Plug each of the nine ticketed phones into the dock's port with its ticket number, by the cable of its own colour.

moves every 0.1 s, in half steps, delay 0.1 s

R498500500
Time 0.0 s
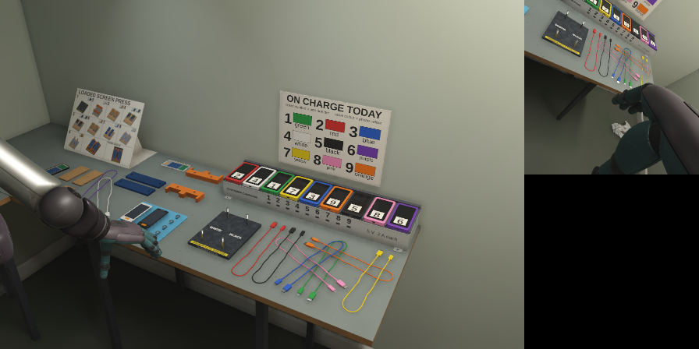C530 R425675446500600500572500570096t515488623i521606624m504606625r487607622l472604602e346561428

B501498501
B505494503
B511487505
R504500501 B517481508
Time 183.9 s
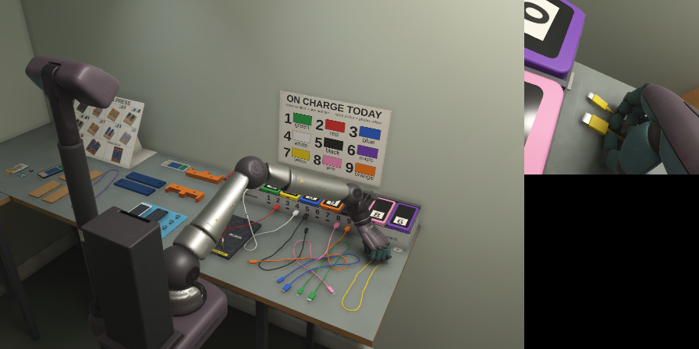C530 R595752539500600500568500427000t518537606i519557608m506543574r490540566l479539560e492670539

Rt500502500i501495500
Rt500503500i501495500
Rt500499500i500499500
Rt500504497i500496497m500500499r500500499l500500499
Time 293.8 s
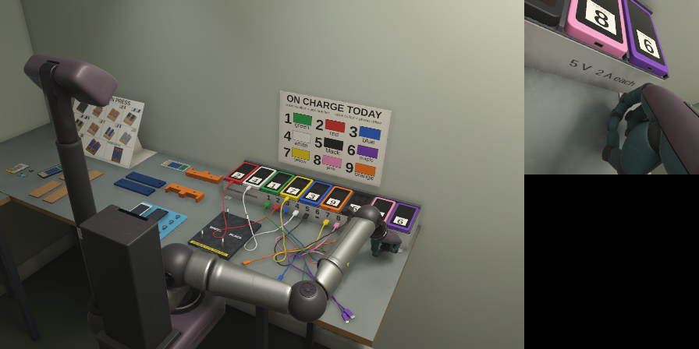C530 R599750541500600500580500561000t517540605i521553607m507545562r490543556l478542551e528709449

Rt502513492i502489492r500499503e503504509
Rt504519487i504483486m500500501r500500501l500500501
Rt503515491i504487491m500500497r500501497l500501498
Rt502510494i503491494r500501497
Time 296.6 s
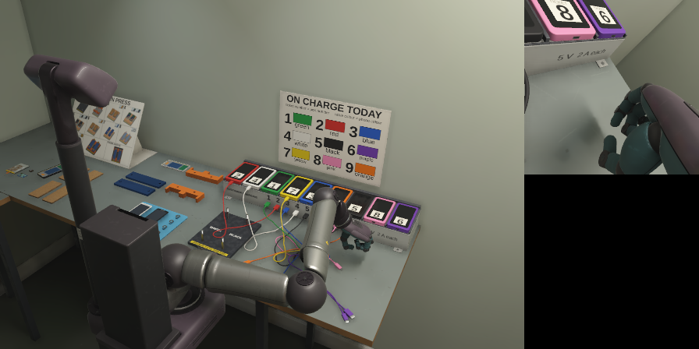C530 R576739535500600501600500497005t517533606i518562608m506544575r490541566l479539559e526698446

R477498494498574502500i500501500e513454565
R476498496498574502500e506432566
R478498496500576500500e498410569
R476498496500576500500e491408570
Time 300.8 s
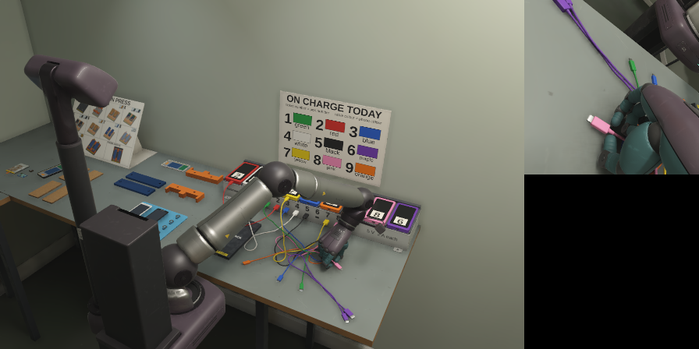C530 R558752531493600507427500432003t517535606i518561608m506544575r490541566l479539559e510660513

Ri500496500
hold
Rt500497500i500496500
Rt500496500i500496500
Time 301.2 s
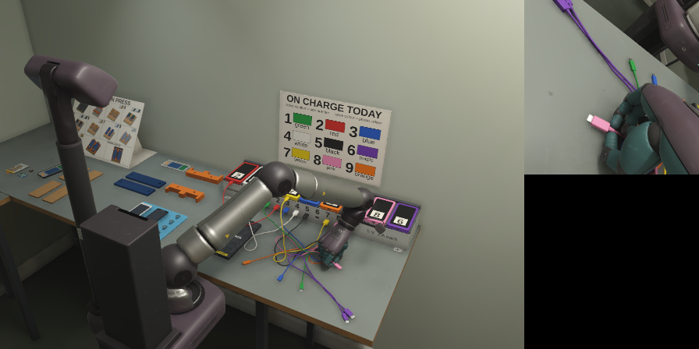C530 R558752531493600507427500432000t517537606i518557608m506543574r490541566l479539559e510660513

hold
Rt500502499i500499499
Rt501510496i501494495m500500498r500500498l500500499
Rt500504501i500498500m500501500r500499500l501500500
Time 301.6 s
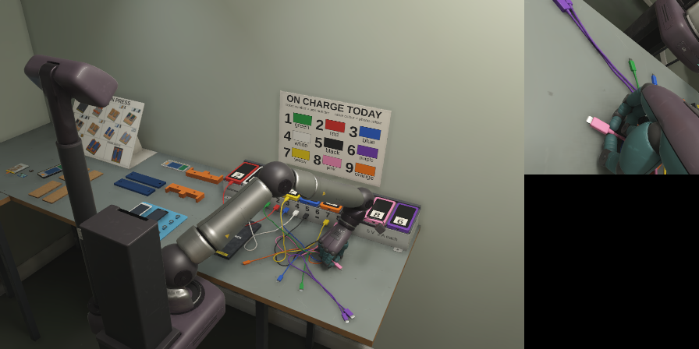C530 R558752531493600507427500432000t517537605i519554607m506543574r490541565l478539559e510660513

Rt501500500i500499500
Rt502509495i502491495m500500499r500500499l500500499
Rt503518488i504483487m500500497r500500497l500500497
Rt503521486i504481485
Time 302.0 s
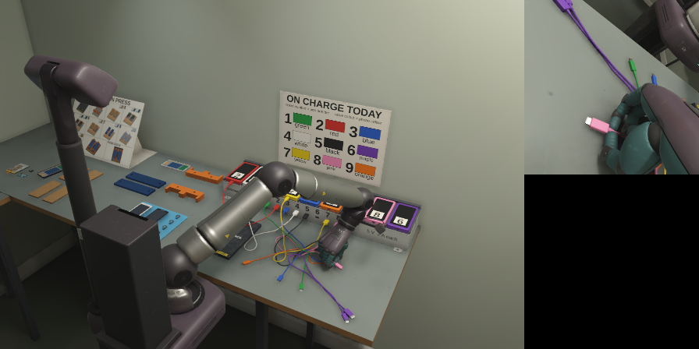C530 R558752531493600507427500432000t518538605i520553607m506544573r490540565l479539558e510660513

Ri503481486m500500497r500500497l501501497
R498498500i504483488m500500497r500500497
Rt503518488i504482487m500500497l501501498
Rt503520487i504482486m500500497r500500497l500500498
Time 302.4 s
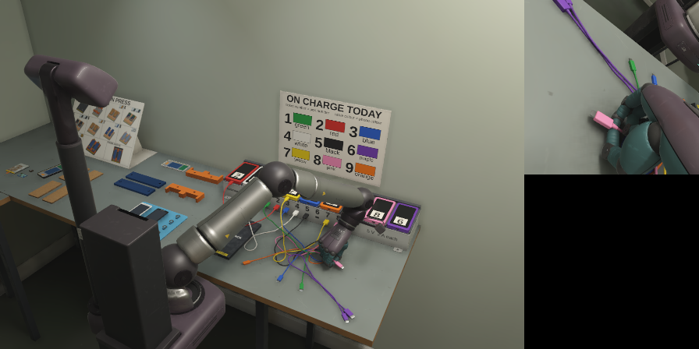C530 R558752531493600507427500432000t517542605i520549606m506544568r490540561l479540555e510660513

Rt504520486m500500497l500500498
Ri505481485
Rt503515490i503487489m500500501r500501500l501500500
Rt501503497i500500497m500501503r500500502l500500503
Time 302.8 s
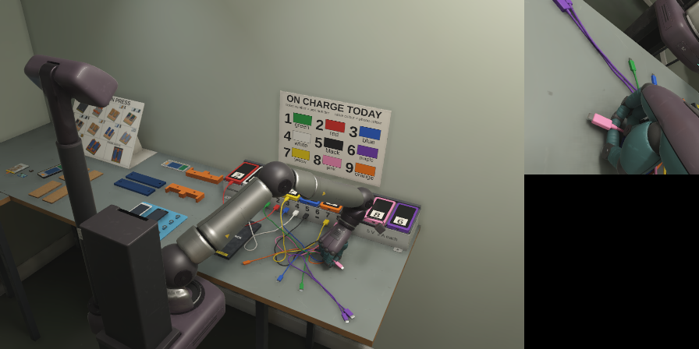C530 R558752531493600507427500432000t517542605i520549607m506544566r490540558l479540553e510660513

Rt501492501i499510500m500500505r500501505l500499503
Rt501490502i499511501m500500504r500500504
Rr500499503l501498503
Rt500496501i499504501m500500502r500500502
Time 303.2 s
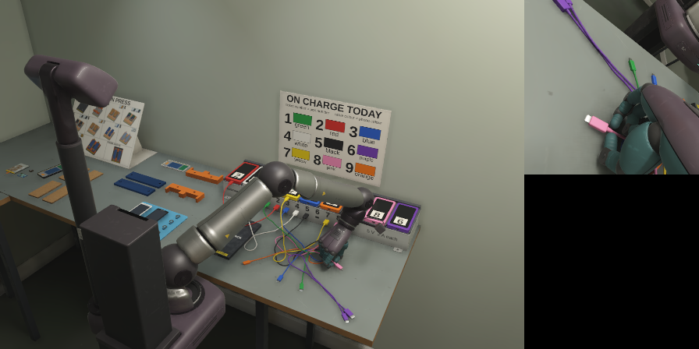C530 R558752531493600507427500432004t518533606i519560607m507544571r490540563l479539557e510660513

Rm500499503r500500502l500500502
Rm500500502
Rm500500502r500500501l500501501
hold
Rl500500501
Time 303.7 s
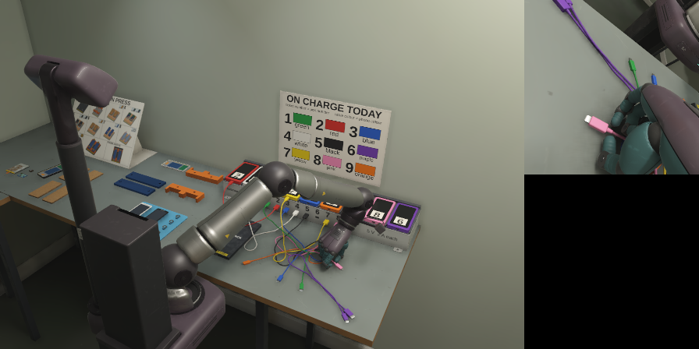C530 R558752531493600507427500432006t518532606i518562608m507544574r491540566l478539559e510660513

hold
R498496500
R498494500
hold
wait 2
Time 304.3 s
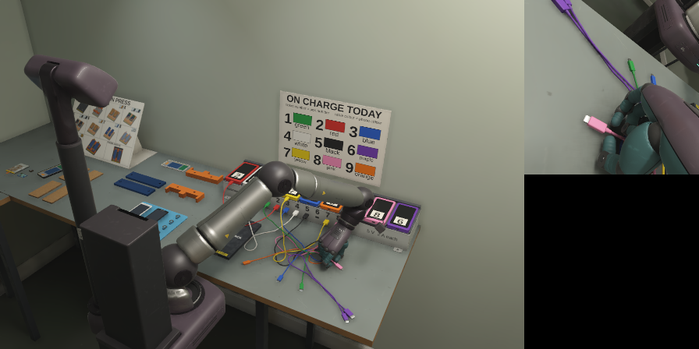C530 R558751532493600507427500432006t518532606i518562608m507544574r491540566l478539559e510660513

R500498498504498503500
R501498496505494505500
R503498494507494507500
R501498496507494507500
hold
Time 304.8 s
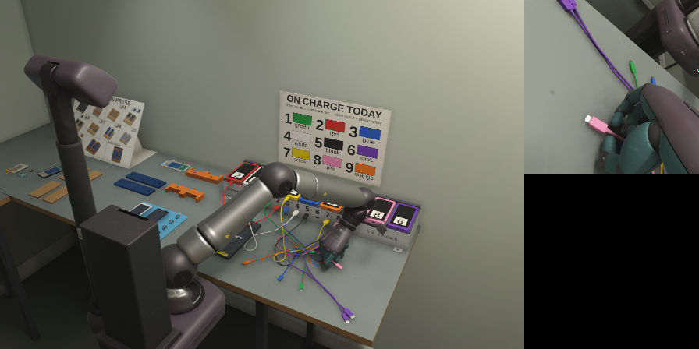C530 R558751531490599510429500430006t518532606i518562608m507544574r491540566l478539559e511661512

hold
hold
Rt500505500i501495500
hold
Ri501495500
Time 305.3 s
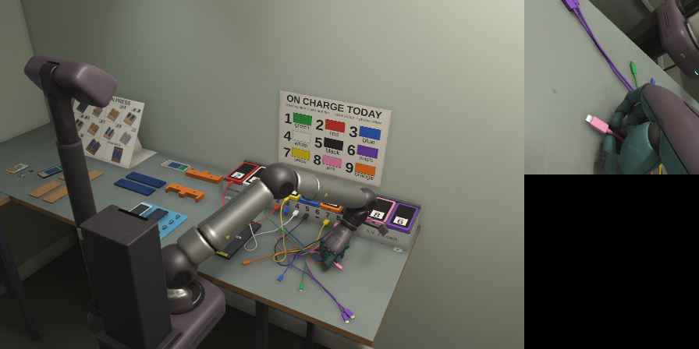C530 R558751531489599511429500429004t518533606i518561608m507544574r491540566l478539559e511661511

Ri500495500
Ri500495500
Rt500501500i501495500
Rt500503500i501495499
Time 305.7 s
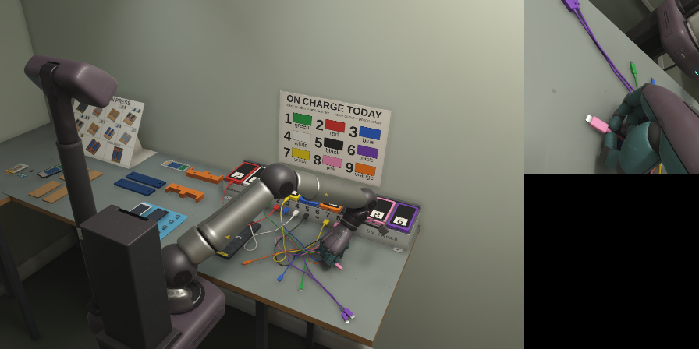C530 R558751531489599511429500429000t518537607i519554608m507544574r491540566l478539559e511661511

Rt500504497i501495497m500500499
Rt500505497m500500498r500501499l501501499
Ri500495497m500500497r500501498l501501498
hold
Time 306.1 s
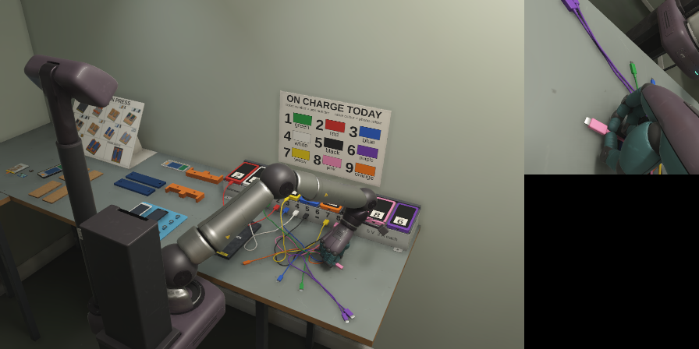C530 R558751531489599511429500429000t518537606i519552608m507544573r491540565l479539559e511661512

Ri501495498
Rl500500499
hold
hold
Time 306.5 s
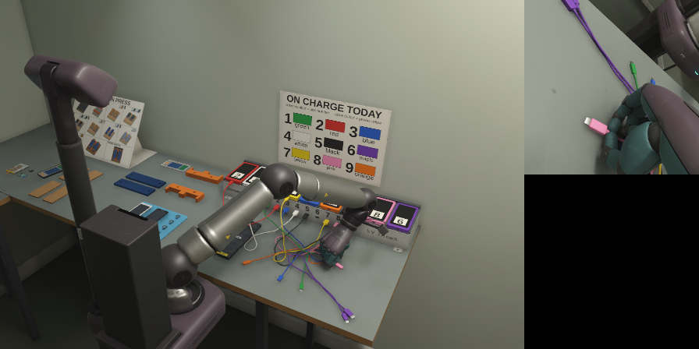C530 R558751531489599511429500429000t517537606i519551608m507544571r491541564l479540557e511661512

R500486500490500488500
R500470500481500480500
R501446504480498478500
R505424505486496485500
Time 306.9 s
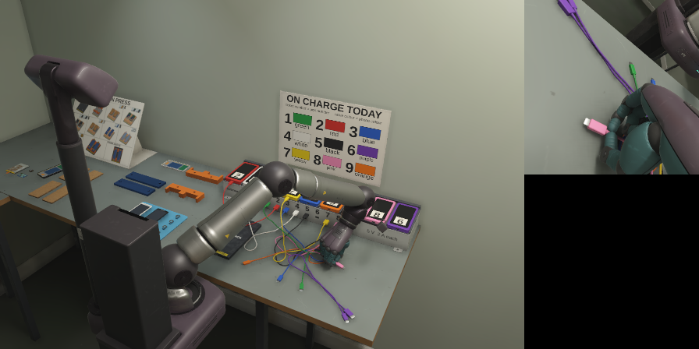C530 R559748531495600505429500429000t517537606i519551608m507544571r491541564l479540557e508658514

R513400508493492493500
R518388511496488497500
R523406516500472500500
R529436519502454500500e497500506
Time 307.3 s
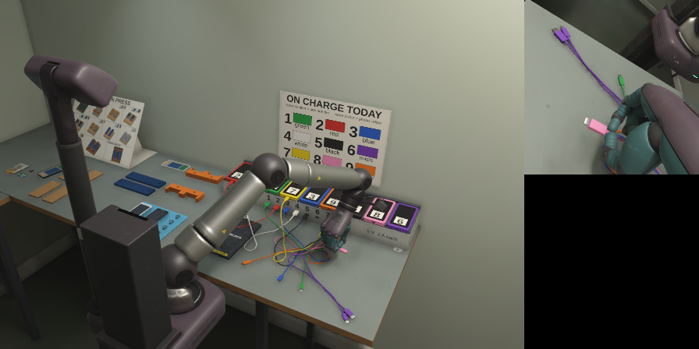C530 R561732533500600500433500426000t517537606i519551608m507544571r491541564l479540557e504654515

R535468523504438503500
R538484523504432503500
R538494525504428503500
R538496525502426502500
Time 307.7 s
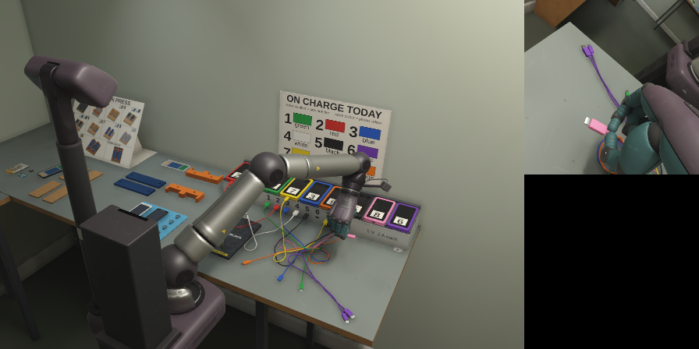C530 R567726537498600502462501407000t517537606i519551609m507544571r491541564l479540557e503655517

R538498525502426502500
R540498526501426504500
R540498526501426504500
R540498528501426504500
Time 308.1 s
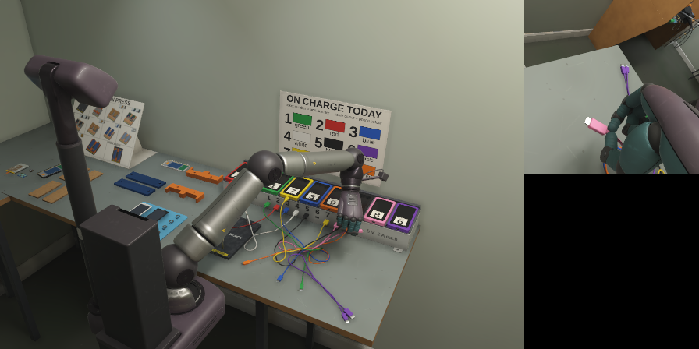C530 R574726541494600502505502400000t517537606i519551609m507544571r491541564l479540557e502654518

R540498528502426502500
R540498526500426502500
R538500525499426504500e501486486
R538502525499428504500
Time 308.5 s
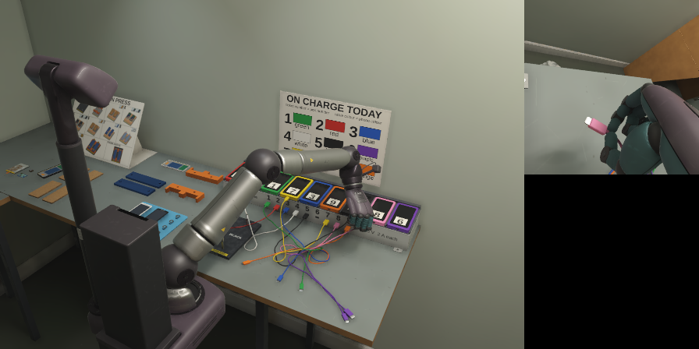C530 R581726546491600499547503412000t517537606i519551609m507544571r491541564l479540557e501652518

R536510523500438502500
R533520520500450502500
R527536517500466500500
R522544514500478500500
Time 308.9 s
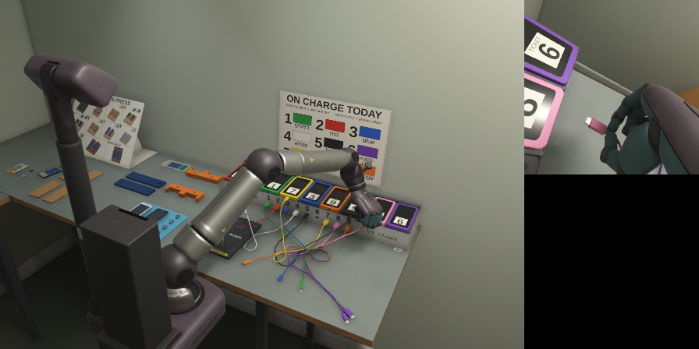C530 R588728550490599495575504434000t517537606i519551609m507544571r491541564l479540557e502653516

R512536510
hold
R500504500
hold
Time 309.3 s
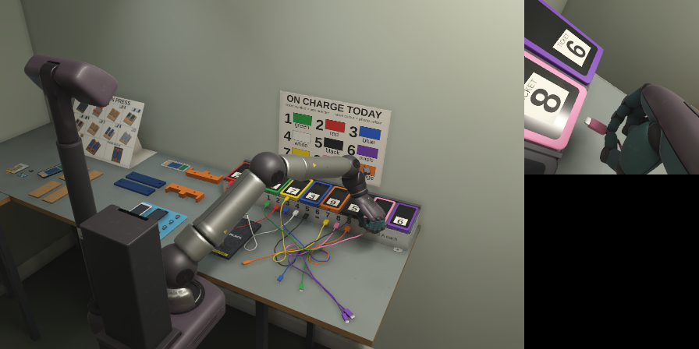C530 R590734551490599494579504439000t517537606i519551609m507544571r491541564l479540557e504655517

hold
hold
R501496504500492498500
R503496509501486496500
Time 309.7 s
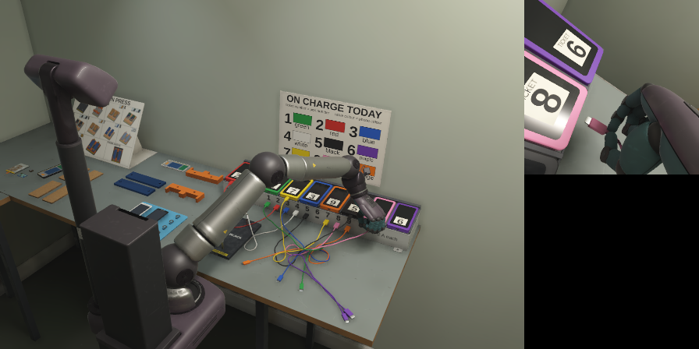C530 R590734551491599494580504440000t517537606i519551609m507544571r491541564l479540557e504655517

R504494511501486496500
R504496511501490496500
R504496511
R504498511
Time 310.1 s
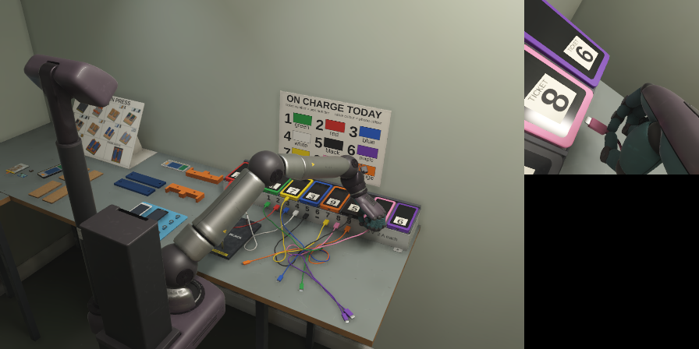C530 R591733553493600493584502445000t517537606i519551609m507544571r491541564l479540557e503654517

R504498509
R504498509
hold
hold
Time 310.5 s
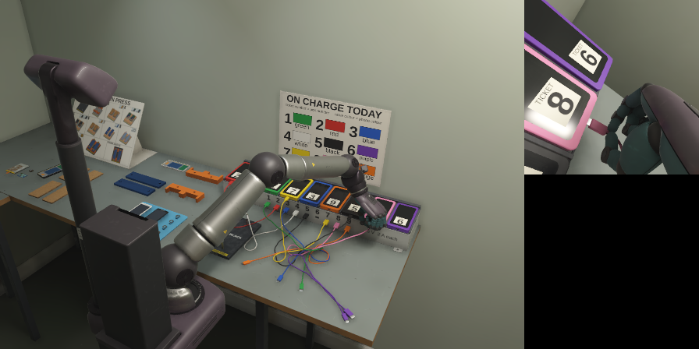C530 R592733554493600493584502445000t516537606i519551609m507544571r491541564l479540557e504656518

Rt502506497i501494496m500500499r499500499
hold
Rt502507496i502493495m500500498r500500498l500500499
hold
R498500502t502508496i501492495
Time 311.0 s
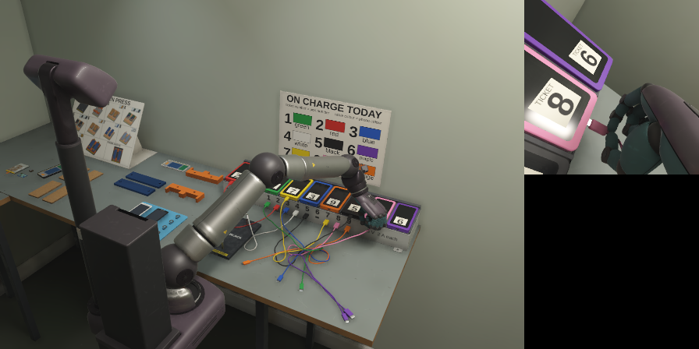C530 R592733554493600493583502445000t518537607i523551609m507544569r490541562l479540556e504656518

R494498501502498500500t501509495l500500499
R489498492t502510495i499491494m500500499
R489496482
R491496482t503511494i502490493r500501499
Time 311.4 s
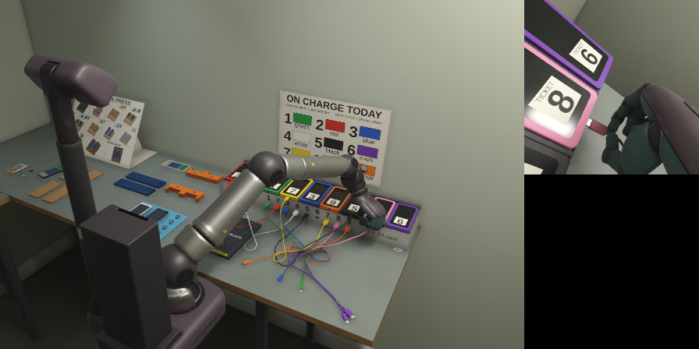C530 R591733554493600494584502446000t516538606i519551608m507544569r490541561l478540555e503654517

R494496489
Rt503512493i502488492m500500499l500501499
hold
R498498498t503514492i502487491r499500499
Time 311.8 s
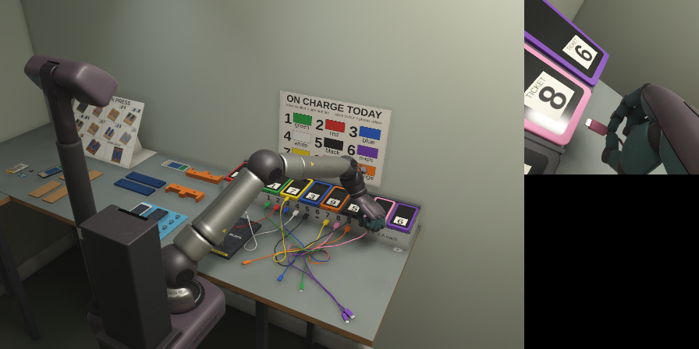C530 R591733552493600494584502446000t516538606i519551608m507544568r490542561l478541555e502653516

hold
Rt504515491i503486490m500500499r500500499l501500499
hold
R500498500504502503500t504516491i503485489
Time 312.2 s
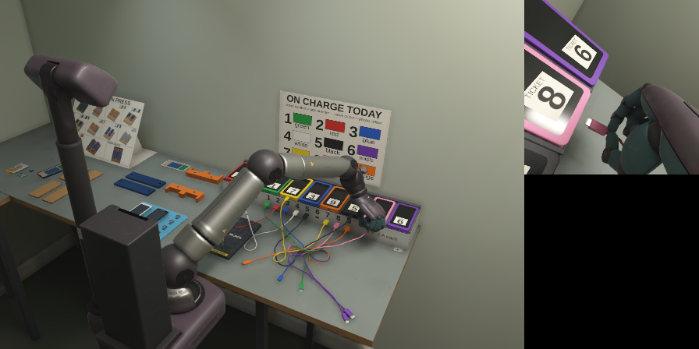C530 R591733552493600494584502446000t516538606i519551609m507544567r490541560l479541554e502653516

R502498502511502506500t504517490m500500499r500501499
R503498505515504509500i504484488
R503498507515502509500t504518489i504484487l500500499
R503498507511502506500
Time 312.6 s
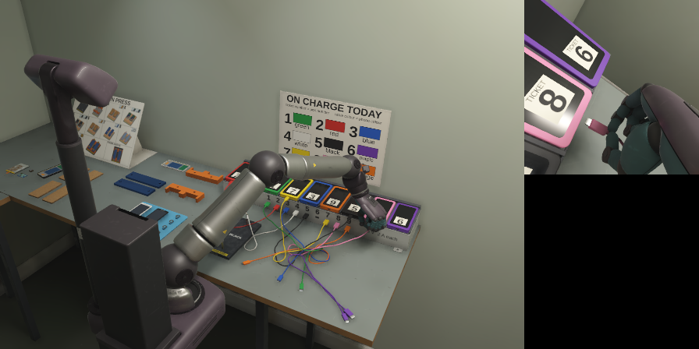C530 R591733553489599501583509445000t516538607i519551609m507544566r490542559l479541553e504653514

R503500509t504519488i504483486m500501499r500500499
R504498511
R504498511t505520487i505482485
R502498511
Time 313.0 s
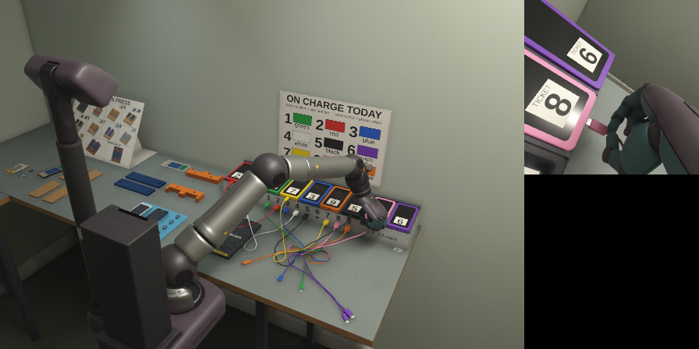C530 R592733555488599503582512445000t515538607i519551609m507545565r490542558l479541553e505655514

R503498507500500500500t505521486i505481484m500500499r499501499l500501499
R501498506
Rt505522485i505480483m500500499
hold
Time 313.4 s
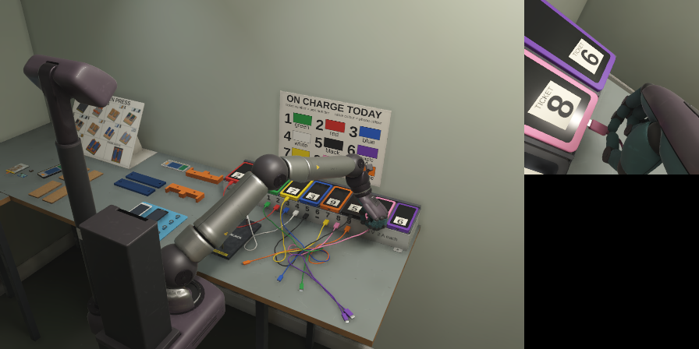C530 R592733555487599503582512444000t515538607i519551609m507545564r489543557l478542552e506656515

Rt505523484i505479482m500500499r500500499
hold
R501496508
R502496511
R501496514
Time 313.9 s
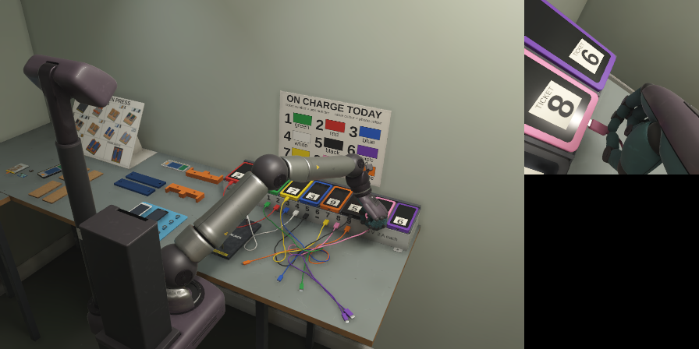C530 R592733555487599503582512444000t515539607i519551609m507545563r490543557l478542552e506656515

R503496517
hold
Rt506523483i506478481l500500499
R499496504
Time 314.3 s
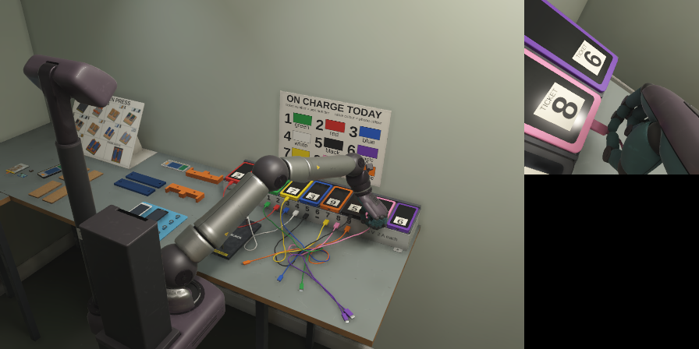C530 R592733556487599503582512444000t515539607i519552609m507545563r490543557l478542551e506657516

R500498500
R500498498
hold
hold
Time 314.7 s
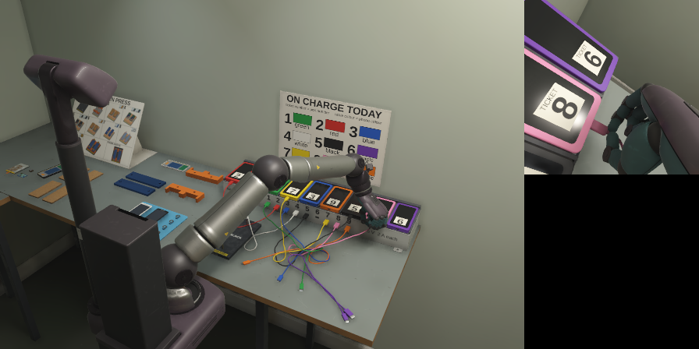C530 R592733556487599503582512445000t515539607i519551609m507545563r490543556l478542551e506656515

hold
Rt505521485i505481483l500500501
Rt504511492i503491491m499499504r500500503l500500503
Rt503499498i500505497m499497506r500497505l501498507
Rt502493501i499510499m500499506r500498508l501498504
Rt503492502i499510500l500499502
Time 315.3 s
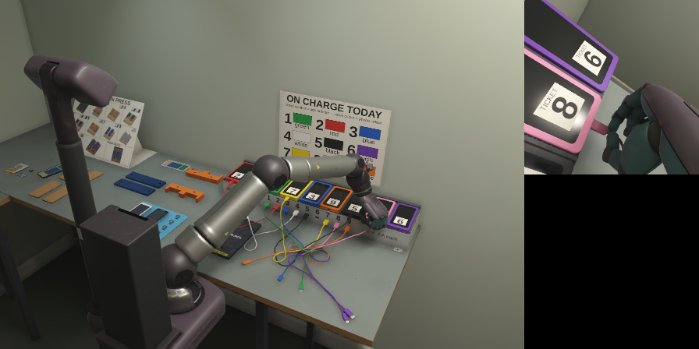C530 R592733556487599503582512445000t516539606i519553607m506543567r490542559l478541554e506656515

Rt501493501m500500502r500500504l500500502
Ri500502501m500500502
Rt500500499i500499500m500500504
Rt500502500i500499500l501500501
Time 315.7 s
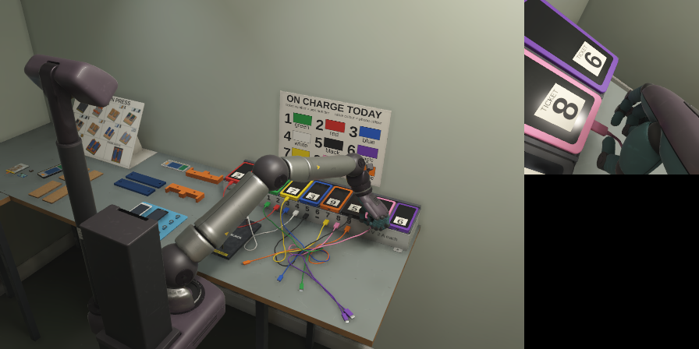C530 R593733556487599503582512445008t518530607i518563608m507543571r490540566l478540558e506656515

hold
Rl501500501
hold
R496490497499496492500l500499501
R495478495496488479500e473462493
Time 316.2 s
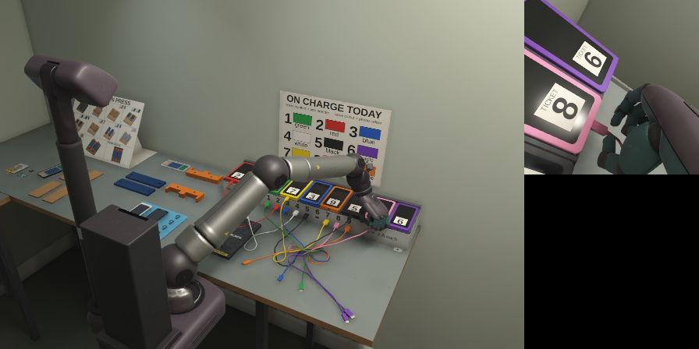C530 R593733556488599503583511445005t518533607i518562608m507543574r490540566l479539559e506656515

R486470477494498475500
R472470450495524481500
R463478424497550491500
R458488409498568498500
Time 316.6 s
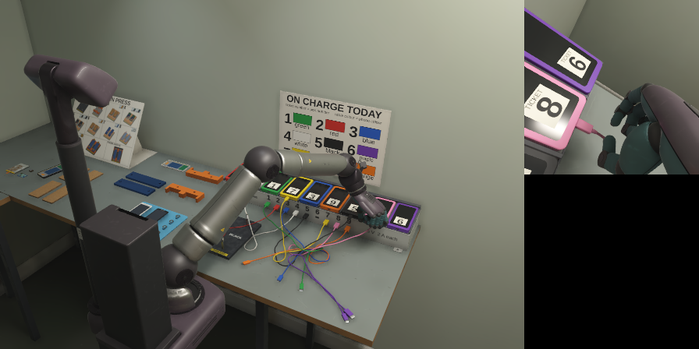C530 R590729550500600501578500437005t518533607i518562608m507543574r490540566l478539560e499647514

R456494407500576500500
R454498404500578500500
R454498406500578500500
R454498404500578502500e507496485
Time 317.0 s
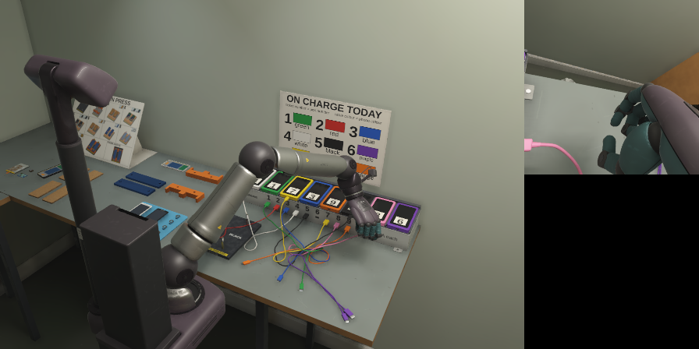C530 R582728534501600501544500410005t518533607i518562608m507543574r490540566l478539560e497645513

R456500405500578502500e512498480
R456500405500580502500
R456500405500580502500
R454498404500580502500
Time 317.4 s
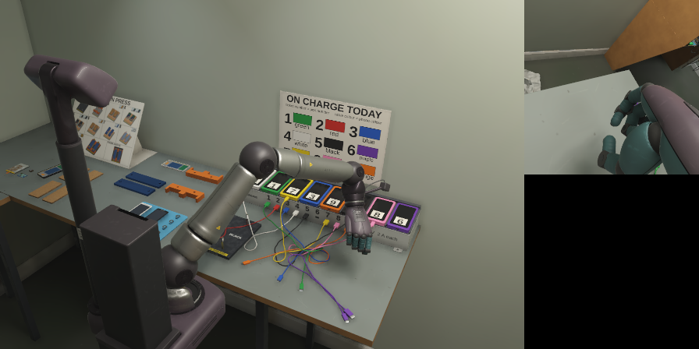C530 R575728518501600501499501400005t518533607i518562608m507543574r490540566l478539560e498644509

R454498404500578502500
R456498407500578502500
R456500407500578502500
R458500407500578502500e514494458
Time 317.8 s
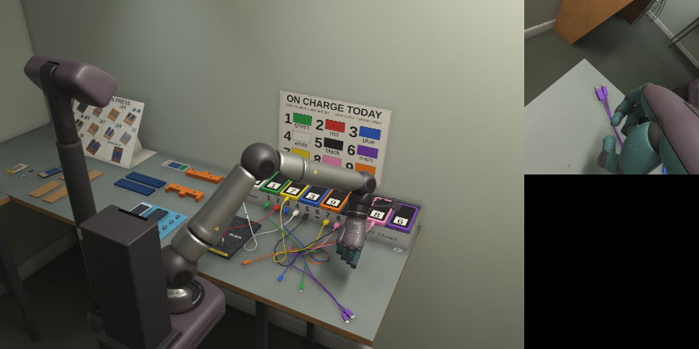C530 R568728504501600500460501408005t518533607i518562608m507543574r490540566l478539560e499642505

R461504414500574502500
R465514425500570502500
R471530438500556502500
R477550449500538500500
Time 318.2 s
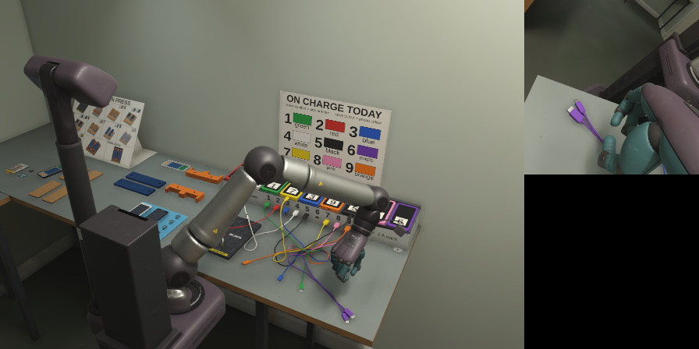C530 R562730489500600500422500437005t518533607i518562608m507543574r490540566l478539560e502642498

R482564462502522500500
R486568475502512500500
R491556484500508500500
hold
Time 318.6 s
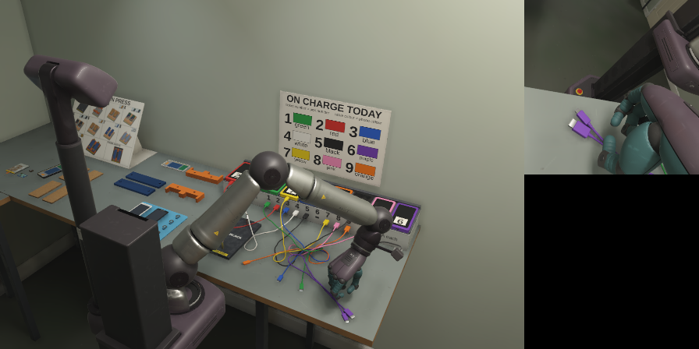C530 R559741484500600500416500446005t518533607i518562608m507543574r490540566l478539560e505645497

hold
hold
hold
R518512493
R535524486
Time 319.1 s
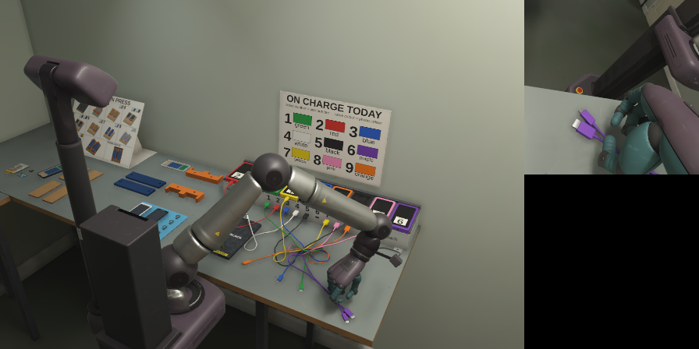C530 R559743483500600500416500446005t518533607i518562608m507543574r490540566l478539560e506646497

R539536485
R528538489e532536492
R515530497
R510520502
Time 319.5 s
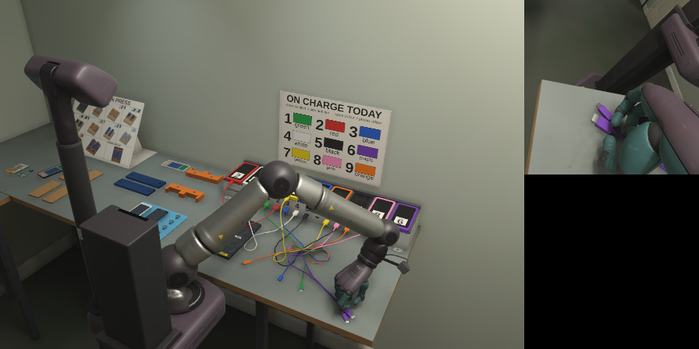C530 R565749481500600500416500446005t518533607i518562608m507543574r490540566l478539560e512652496

R517510509
R524504513
R531504518
R531500518
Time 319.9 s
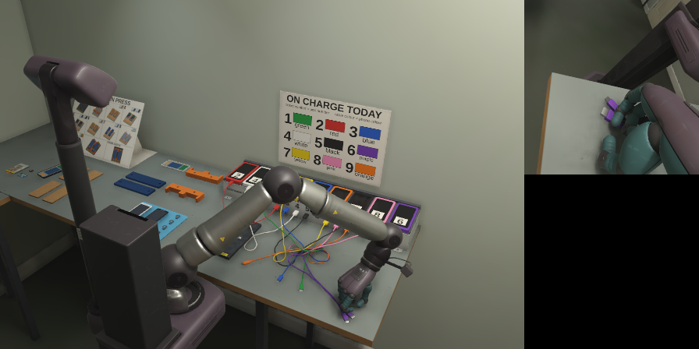C530 R568750483500600500416500446005t518533607i518562607m507543574r490540566l478539560e514656496

R518486515
R498470512
R475460512
R461458511
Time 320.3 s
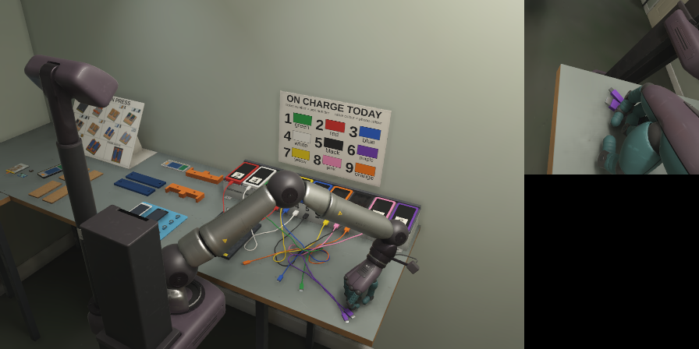C530 R571748485500600500416500446005t518533607i518562608m507543574r490540566l478539560e514656497

R466470508
R479484504500502500500
hold
hold
